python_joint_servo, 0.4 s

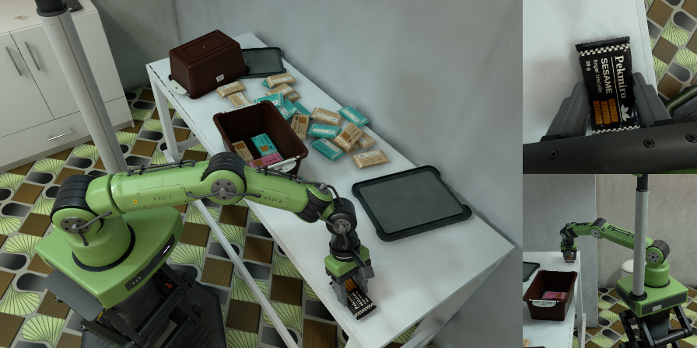R joints -37 72 -17 47 6 49 -126, 586 245 833, 36 -18 -92, -44 -90 0, 51. Torso joints 176. Camera 633 -222 1719, -37 56 -74, 84 54 -1
arm.servo_j([-0.647, 1.252, -0.303, 0.815, 0.102, 0.864, -2.190])
arm.gripper.move(0.051)
torso.move(0.176)

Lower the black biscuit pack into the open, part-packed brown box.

arm.servo_j([-0.725, 1.052, -0.320, 1.073, 0.115, 0.814, -2.192])
arm.gripper.move(0.050)
